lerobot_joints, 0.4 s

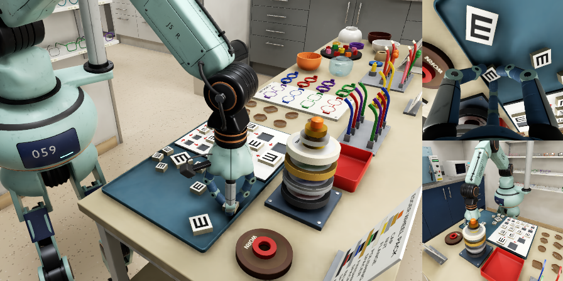R joints -25 48 82 -5 43 -115, 507 254 23, 0 0 -100, -81 58 0, 23, tips 0 -21 146, 14 8 144, -18 13 146. Torso joints 275. Base. Camera 905 -59 485, -70 48 -52, 57 82 -2
{"j1.pos": -25.4, "j2.pos": 48.0, "j3.pos": 82.2, "j4.pos": -5.2, "j5.pos": 43.0, "j6.pos": -115.2, "grip.pos": 16, "thumb_x.pos": 0.0, "thumb_y.pos": -20.9, "thumb_z.pos": 146.3, "index_x.pos": 13.8, "index_y.pos": 8.0, "index_z.pos": 143.7, "middle_x.pos": -18.2, "middle_y.pos": 12.6, "middle_z.pos": 146.0, "t1.pos": 274.6, "forward.pos": 0.0, "left.pos": 0.0, "turn_left.pos": 0.0}

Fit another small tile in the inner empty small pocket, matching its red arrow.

{"j1.pos": -26.1, "j2.pos": 45.0, "j3.pos": 83.4, "j4.pos": -5.1, "j5.pos": 44.8, "j6.pos": -113.2, "grip.pos": 6, "thumb_x.pos": 0.0, "thumb_y.pos": -12.7, "thumb_z.pos": 143.0, "index_x.pos": 10.6, "index_y.pos": 5.9, "index_z.pos": 142.1, "middle_x.pos": -10.2, "middle_y.pos": 1.6, "middle_z.pos": 141.0, "t1.pos": 274.6, "forward.pos": -0.1, "left.pos": -0.2, "turn_left.pos": 0.0}
